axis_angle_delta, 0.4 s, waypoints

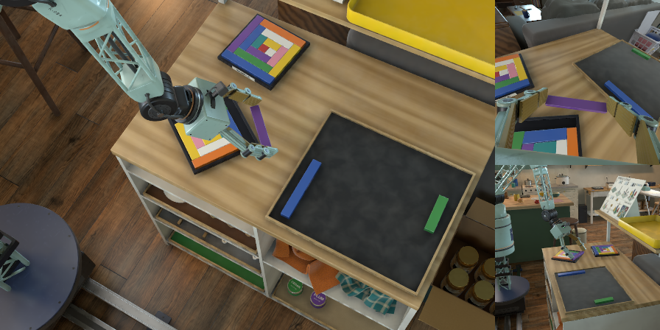R 610 -689 859, 48 -49 -73, -71 -71 1, 148. Base. Camera -67 -1173 2293, 35 29 -89, 51 -86 -8

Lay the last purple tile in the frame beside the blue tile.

position: 1.6 7.2 -1.3; rotation: 0.08 -0.03 1.00 9.8; gripper: 14.3
base: 0.0 0.0 0.0
